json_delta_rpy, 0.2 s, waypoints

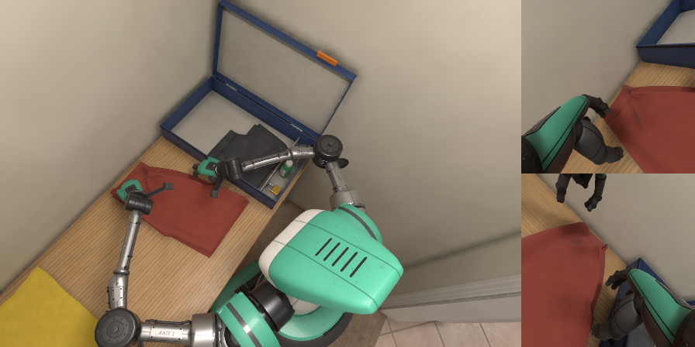R 540 -20 118, 3 -5 -100, 92 40 1, 76, tips 15 1 124, 24 92 126, 6 93 125, -10 40 66, -21 39 60. L 606 223 155, 1 0 -100, -100 7 -1, 65, tips 15 -7 125, 24 -87 126, 6 -87 125, -10 -40 66, -21 -39 60. Base. Camera 104 269 1265, 26 -37 -89, -63 -77 14

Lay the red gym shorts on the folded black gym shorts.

{"right": {"position": {"x": 8.6, "y": 7.9, "z": -14.5}, "rotation": {"roll": 1.5, "pitch": 0.2, "yaw": 0.1}, "grip": 0.72, "thumb": {"thumb_x": 0.0, "thumb_y": 5.6, "thumb_z": 0.6}, "index": {"index_x": 0.0, "index_y": -2.5, "index_z": 0.2}, "middle": {"middle_x": 0.0, "middle_y": -2.5, "middle_z": 0.0}, "little": {"little_x": 0.2, "little_y": 0.0, "little_z": 0.1}}, "left": {"position": {"x": -29.2, "y": -10.6, "z": -18.6}, "rotation": {"roll": 0.0, "pitch": 0.2, "yaw": 0.0}, "grip": 0.73, "thumb": {"thumb_x": 0.1, "thumb_y": 2.9, "thumb_z": -0.1}, "index": {"index_x": 0.0, "index_y": -2.3, "index_z": -0.1}, "middle": {"middle_x": 0.0, "middle_y": -2.4, "middle_z": -0.1}, "ring": {"ring_x": 0.0, "ring_y": 0.1, "ring_z": -0.1}, "little": {"little_x": 0.7, "little_y": 0.0, "little_z": -0.6}}}
